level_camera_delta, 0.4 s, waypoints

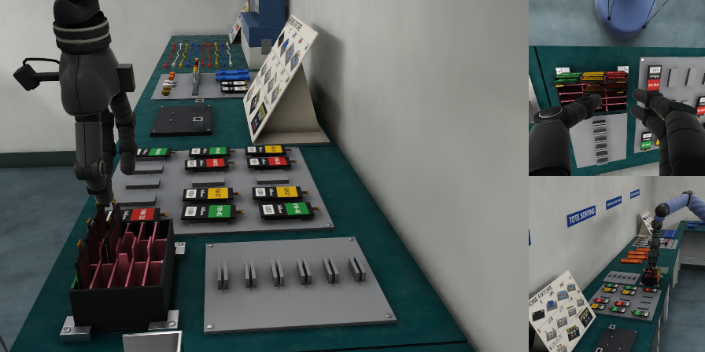R -206 268 637, 0 99 17, -2 -17 99, 49, tips 0 -37 177, 15 35 178, -15 35 178. Camera 416, 0 39 92, 100 0 0

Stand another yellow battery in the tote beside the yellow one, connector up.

R492516494509492500499t500499501i500500500m500500500
